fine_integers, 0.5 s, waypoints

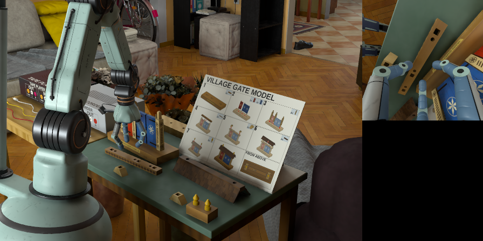R 334 94 69, 2 1 -100, 99 -16 2, 49, tips 0 -32 147, 28 16 147, -28 16 147. Base. Camera -877 -978 812, 76 53 -38, 57 -82 -1
33363,9390,6871,23897,20335,323,4871,0,-3234,14655,2801,1593,14670,-2811,1630,14677,0,0,0

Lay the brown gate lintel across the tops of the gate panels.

33149,8599,4243,23476,20876,22,4849,0,-3226,14651,2814,1593,14665,-2818,1639,14671,-11,-2,0
